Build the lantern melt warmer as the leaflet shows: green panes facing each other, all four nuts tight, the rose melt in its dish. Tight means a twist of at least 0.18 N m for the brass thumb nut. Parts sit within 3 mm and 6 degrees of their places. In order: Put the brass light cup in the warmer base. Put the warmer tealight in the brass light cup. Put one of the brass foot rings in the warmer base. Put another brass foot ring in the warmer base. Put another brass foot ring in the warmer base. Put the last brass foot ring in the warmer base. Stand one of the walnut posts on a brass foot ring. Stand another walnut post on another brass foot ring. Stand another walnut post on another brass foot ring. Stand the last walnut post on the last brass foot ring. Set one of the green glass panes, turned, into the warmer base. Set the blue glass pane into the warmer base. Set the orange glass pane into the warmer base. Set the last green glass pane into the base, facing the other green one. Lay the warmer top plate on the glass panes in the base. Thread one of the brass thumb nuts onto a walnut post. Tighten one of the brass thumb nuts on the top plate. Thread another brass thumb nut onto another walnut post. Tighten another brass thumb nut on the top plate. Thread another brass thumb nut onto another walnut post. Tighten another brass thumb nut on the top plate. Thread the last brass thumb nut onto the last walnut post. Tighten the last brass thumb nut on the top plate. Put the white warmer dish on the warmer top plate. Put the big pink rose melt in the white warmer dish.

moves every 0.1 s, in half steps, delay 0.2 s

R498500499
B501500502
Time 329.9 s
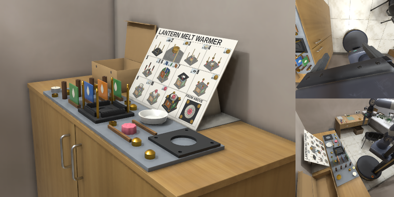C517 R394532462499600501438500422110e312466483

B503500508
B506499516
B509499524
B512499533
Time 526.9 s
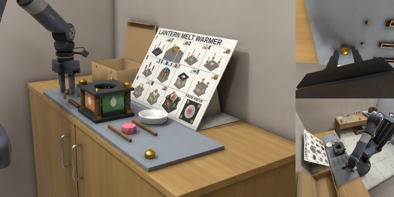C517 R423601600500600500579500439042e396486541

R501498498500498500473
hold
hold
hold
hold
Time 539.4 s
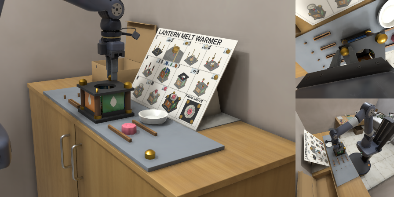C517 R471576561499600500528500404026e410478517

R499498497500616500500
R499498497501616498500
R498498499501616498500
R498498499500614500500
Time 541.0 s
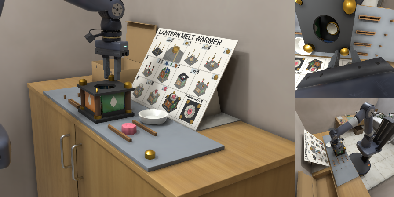C517 R471577561499600500418499557034e410478517

R499498497500420500500
R501498498500396500500
R498498499500388500500
R498500499500386500500
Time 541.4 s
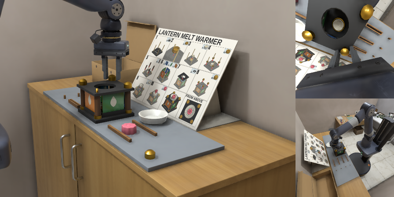C517 R471577561499600500400499504034e410478516

R499500497500386500500
R501498498500384500500
R501498498500384500500
R499498497500386500500
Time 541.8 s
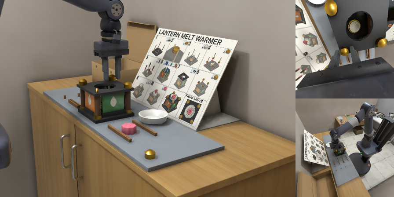C517 R471577561499600500424500435034e410478516

R499498497500386500500
R500498500500386500500
R500500500500384500500
R499500497500386500500
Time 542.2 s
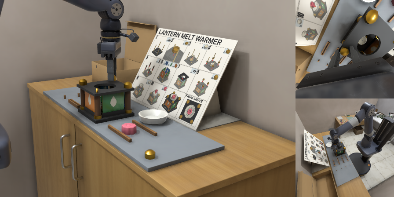C517 R471576561500600500511500401034e410478516

R499498497498384499500
R499498497498384499500
R498500499500386500500
R499500497500386500500
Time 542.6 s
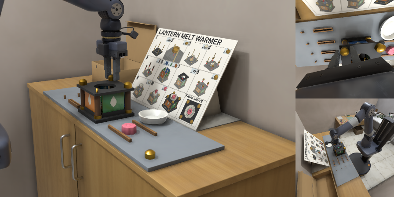C517 R471576561500600500577500436034e410478516

R501498498500384500500
R500498500500384500500
R498498499500386500500
R499498497500386500500
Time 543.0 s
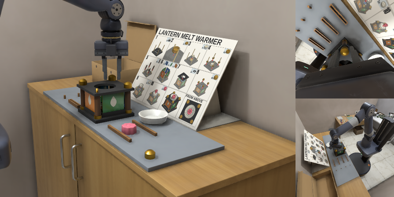C517 R471577561499600500596501527034e410478516

R499498497500386500500
R499500497500384500500
R499500497500386500500
R499500497500388500500
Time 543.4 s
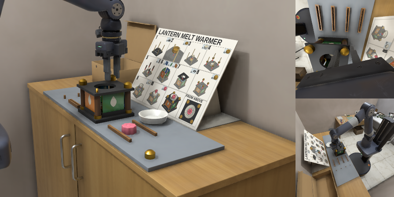C517 R471577561499600500542500591034e410478516

R498498499500408500500
R498498499500434500480
R501498498500464500500
hold
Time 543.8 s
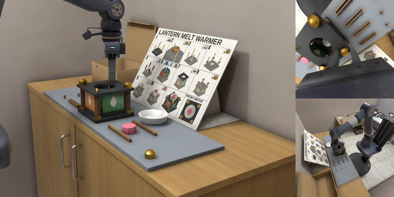C517 R471577561499600500476500597031e410478517

hold
hold
hold
R500500500501524498500
R500500500501552498500
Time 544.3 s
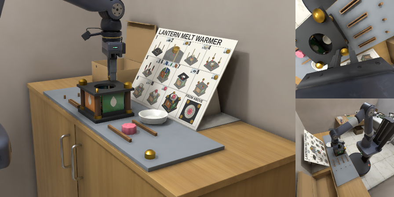C517 R471577561499600500470500595026e410478517

R500500500500582500500
R501500498500604500500
R501500498500616500500
R501500498501616498500
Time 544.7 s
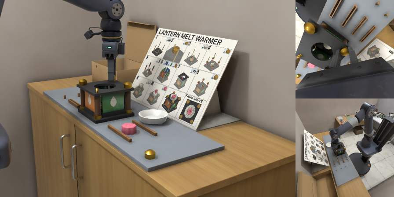C517 R471577561499600500526500597026e410478517

R501500498501614498500
R501500498500616500500
R501500498500616500500
R499500497500614500500
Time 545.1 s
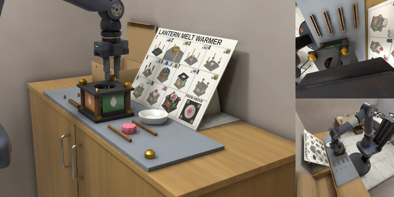C517 R471577561499600500591501542026e410478517

R499500497501614498500
R499500497501616498500
R499500497500616500500
R499500497500616500500
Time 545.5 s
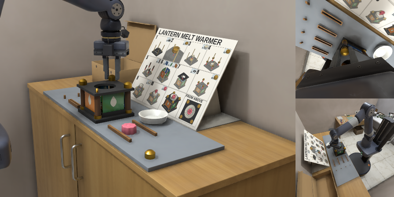C517 R471577561500600500595500469026e410478517

R499500497500614500500
R499500497500614500500
R499500497500614500500
R499500497501616498500
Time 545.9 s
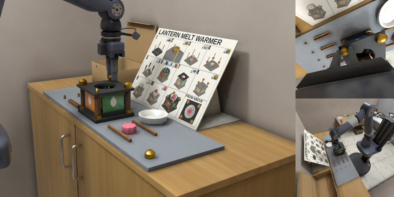C517 R471577561499600500528500404026e410478517

R498500499501616498500
R498500499500614500500
R498500499502616501500
R498500499502616501500
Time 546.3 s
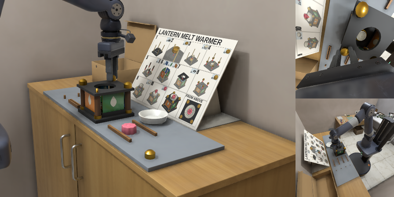C517 R471577561499600499445499416026e410478517

R498500499500614500500
R498500499500616500500
R498500499500616500500
R498500499500610500500
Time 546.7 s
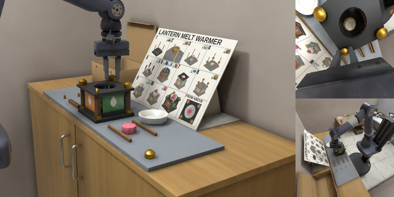C517 R471577561499600500401499488026e410478517

R500500500501592498500
R500500500501566498514
R500498500500536500508
hold
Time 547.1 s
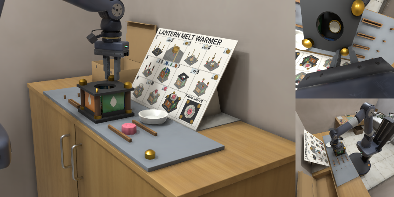C517 R471577561499600500415499553028e410478517

R499498497
R499500497501496498500
R499500497501476498500
R499498497500450500500
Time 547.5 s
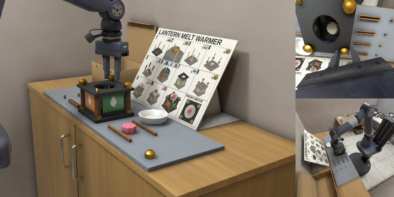C517 R471577561499600500418499557034e410478517

R501498498500422500500
R501498498500400500500
R499500497500392500500
R498498499500388500500
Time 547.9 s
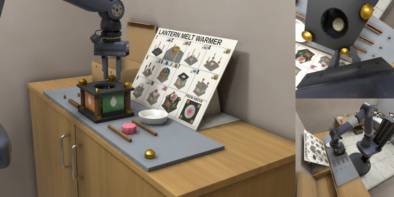C517 R471577561499600500400499506034e410478517

R498498499500388500500
R501498498500388500500
R501500498500388500500
R499500497500388500500
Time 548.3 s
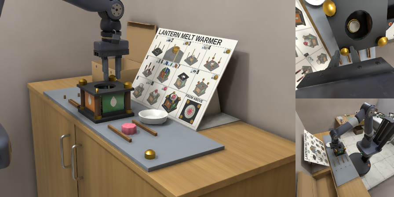C517 R471577561499600500429499430034e410478517

R499498497500390500500
R499498497500388500500
R500498500500388500500
R500500500500390500500
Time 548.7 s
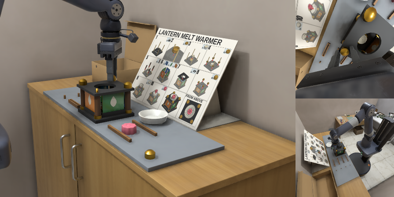C517 R471577561500600500505500400034e410478516

R499500497500388500500
R499498497500388500500
R499498497500388500500
R498498499498388499500
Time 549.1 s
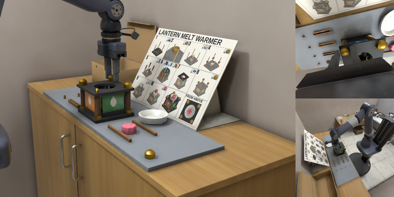C517 R471577561499600501577501436034e410478516

R499500497498390499500
R501498498500392500500
R501498498500412500500
R498500499500438500480
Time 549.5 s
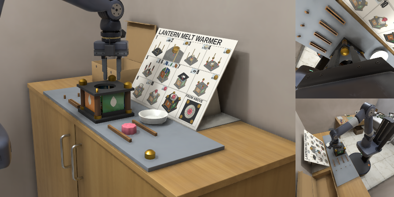C517 R471577561499600500599501514034e410478516

R498500499500466500500
hold
hold
hold
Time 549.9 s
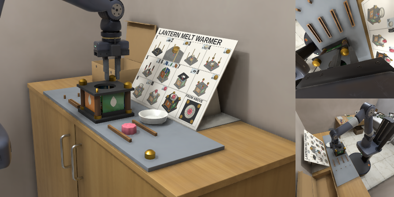C517 R471577561499600500591501542026e410478517

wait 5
R500500500500522500500
R500500500500548500500
R500500500500574500500
R500500500500594500500
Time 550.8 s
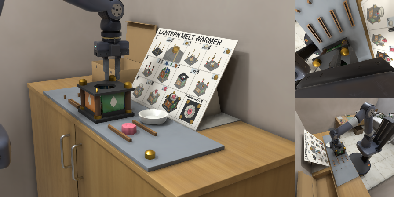C517 R471577561499600500593501537026e410478517

R500500500500606500500
R500500500500608500500
R500500500501608498500
R500500500501608498500
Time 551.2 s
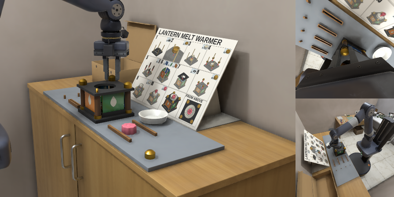C517 R471577561499600500593501463026e410478517

R500500500500610500500
R500500500500606500500
R500500500501608498500
R500500500501606498500
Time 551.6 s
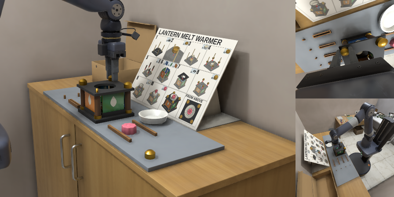C517 R471577561499600500538500407026e410478517

R500500500500600500500
R500500500500592500500
R500500500500580500500
R500500500501562498500
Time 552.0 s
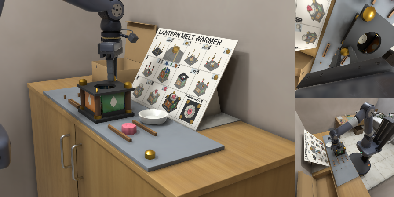C517 R471577561499600500472499404026e410478517

R500498500501536498500
R499498502500514500500
hold
hold
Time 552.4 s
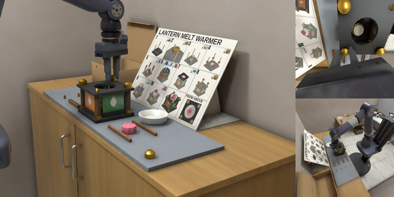C517 R471577561499600499433499426026e410478517

R500498500502532501500
R500498500502564501500
R500500500501572498500
R500500500501572498500
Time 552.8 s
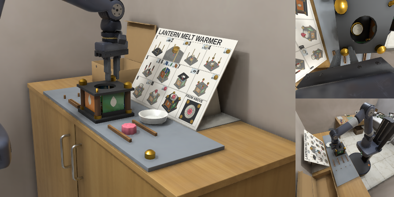C517 R471577561499600500422499438026e410478517

R500500500500568500500
R500500500500564500500
R500498500500558500500
R501498498500550500500
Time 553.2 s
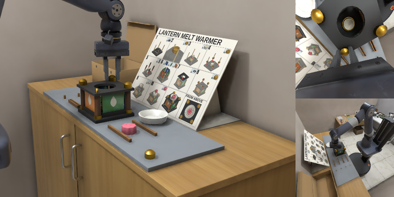C517 R471577561499600500402499478027e410478517

R501498498500530500500
R501498498500512500500
hold
hold
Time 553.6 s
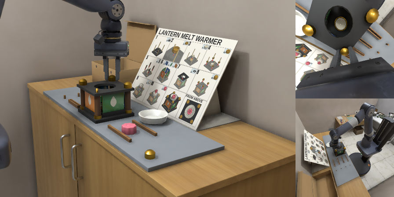C517 R471577561499600500401499513026e410478517

R501500498501500498514
hold
hold
hold
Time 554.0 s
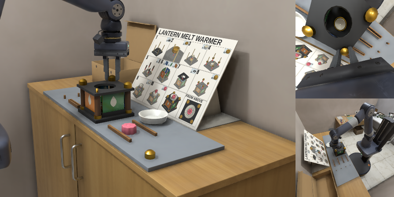C517 R471577561499600500401499514027e410478517

hold
hold
R498478499
R500460496500498500500
R506456476500492500500
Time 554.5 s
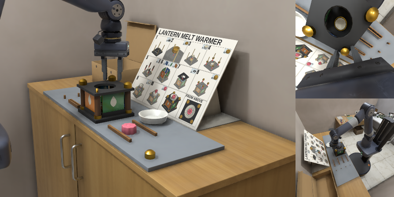C517 R471577561499600500401499514040e410478516

R515464450500480500500
R527478416500458500500
R534490388499436502505
R538502375499418502500
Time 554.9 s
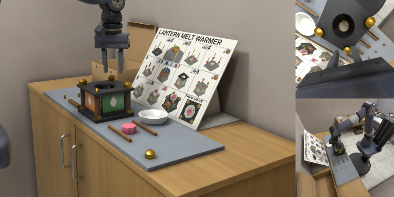C517 R473568554500600500400500503040e408475511

R538508375500406500500
R538512379498400499497
R538514384498396499500
R537518387498396499500
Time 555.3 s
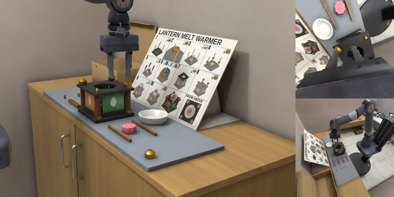C517 R482569528499600501418500443045e409474501

R535520391498398499500
R535524391498398499500
R535524391498398499500
R535528387497398501500
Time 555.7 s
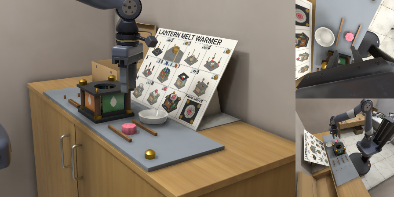C517 R490573504500600500480500402042e415476494

R536532383497402501500
R538538384498410499500
R536542389498422499500
R527540416498444499500
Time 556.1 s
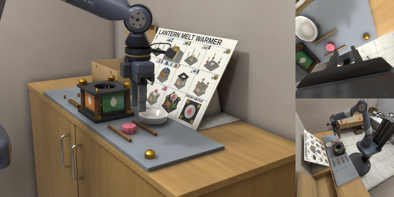C517 R497580479500600500552501414042e424482484

R518536442498464499500
R511528470498482499500
R505520487
R502510496
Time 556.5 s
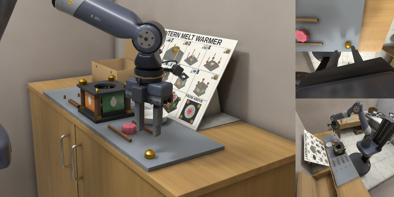C517 R503589462500600500579500439042e431487478

hold
hold
R497498501
R497502501
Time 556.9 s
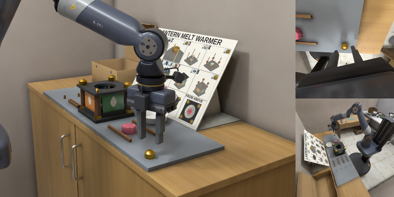C517 R503591461500600500580500440042e432488477

R498518499
R498536499
R498540499
R498536499
R498524499
